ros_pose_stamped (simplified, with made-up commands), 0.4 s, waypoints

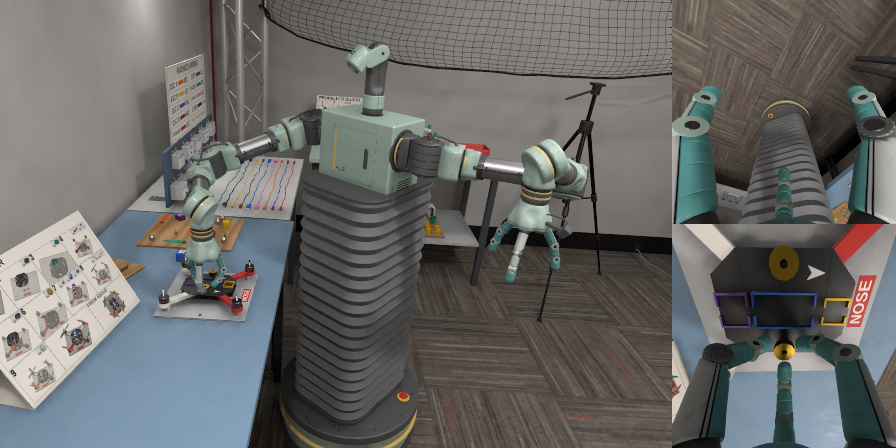R 547 -147 65, 0 0 -100, -16 99 0, 31, tips 0 -24 146, 20 12 146, -20 12 146. L 204 579 304, 0 0 -100, 99 15 0, 142, tips 0 82 147, 71 -41 147, -71 -41 147. Base. Camera 1245 873 810, -71 -57 -41, -65 76 6
right_pose: {position: {x: 0.5471, y: -0.1472, z: 0.0646}, orientation: {x: 0.079, y: -0.997, z: 0.000, w: 0.002}}
right_gripper: {position: 0.0312}
right_thumb: {thumb_x: 0.0000, thumb_y: -0.0238, thumb_z: 0.1463}
right_index: {index_x: 0.0205, index_y: 0.0118, index_z: 0.1461}
right_middle: {middle_x: -0.0199, middle_y: 0.0124, middle_z: 0.1463}
left_pose: {position: {x: 0.2045, y: 0.5793, z: 0.3038}, orientation: {x: 0.651, y: 0.759, z: 0.000, w: 0.000}}
left_gripper: {position: 0.1421}
left_thumb: {thumb_x: 0.0000, thumb_y: 0.0820, thumb_z: 0.1466}
left_index: {index_x: 0.0711, index_y: -0.0410, index_z: 0.1465}
left_middle: {middle_x: -0.0711, middle_y: -0.0410, middle_z: 0.1465}
base: {forward: 0.0000, left: 0.0000, turn_left: 0.000}

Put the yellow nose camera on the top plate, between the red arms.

right_pose: {position: {x: 0.4773, y: -0.2181, z: 0.0981}, orientation: {x: 0.307, y: -0.952, z: -0.002, w: 0.004}}
right_gripper: {position: 0.0401}
right_thumb: {thumb_x: 0.0000, thumb_y: -0.0284, thumb_z: 0.1462}
right_index: {index_x: 0.0237, index_y: 0.0136, index_z: 0.1462}
right_middle: {middle_x: -0.0245, middle_y: 0.0143, middle_z: 0.1462}
left_pose: {position: {x: 0.2044, y: 0.5791, z: 0.3039}, orientation: {x: 0.651, y: 0.759, z: 0.000, w: 0.000}}
